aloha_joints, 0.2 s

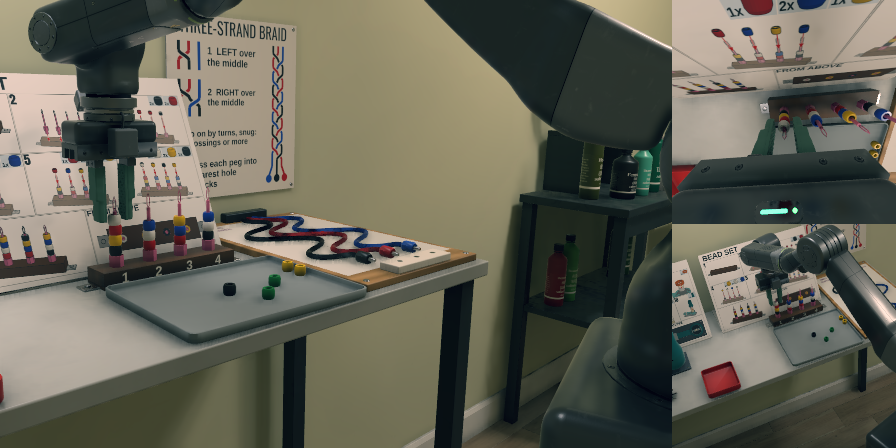R joints -2 65 38 0 76 18, 773 -41 99, 0 0 -100, -27 -96 0, 25. Torso joints 472. Camera 96 579 272, 47 -86 -20, -88 -48 3
[-0.034, 1.140, 0.667, 0.000, 1.329, 0.310, 0.23, 0.472]

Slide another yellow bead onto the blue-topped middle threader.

[-0.034, 1.139, 0.670, 0.001, 1.327, 0.310, 0.29, 0.472]
